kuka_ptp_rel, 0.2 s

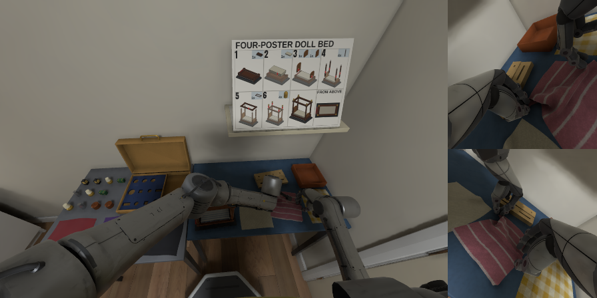R joints -13 20 6 113 29 -65 -7, 447 -422 38, -2 5 -100, 99 10 -1, 22, tips 15 31 134, 25 70 135, 7 70 135, -11 43 71. L joints 62 -15 -105 48 31 -45 81, 544 -293 17, -1 4 -100, -86 52 3, 2, tips 17 -41 134, 26 -59 136, 7 -59 135, -11 -43 72. Torso joints 864. Base. Head -4 45. Camera 135 -9 785, 70 -5 -71, -7 -100 0

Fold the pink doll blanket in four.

R: PTP_REL {A1 -0.98, A2 -0.73, A3 -1.04, A4 2.83, A5 -2.05, A6 -1.38, A7 0.95}
R: GRIP(22.3)
L: PTP_REL {A1 0.01, A2 0.05, A3 0.01, A4 0.09, A5 -0.04, A6 -0.04, A7 0.04}
L: GRIP(4.0)
L: SET_index({index_x -1.0, index_y -0.9, index_z -1.3})
